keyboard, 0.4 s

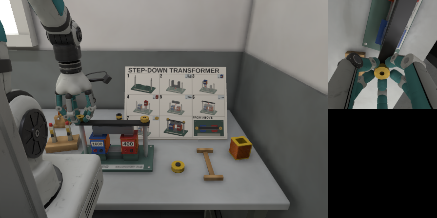R -267 317 598, 0 100 0, -58 0 -81, 27, tips 0 -22 146, 21 -7 146, 13 17 146, -13 17 146, -21 -7 147. Base. Camera 486, 0 43 90, 100 -1 0

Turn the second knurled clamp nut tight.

> e34 x21 thumb 0 16 -11 index -23 8 -16 middle -14 -18 -15 ring 14 -19 -16 little 23 7 -17
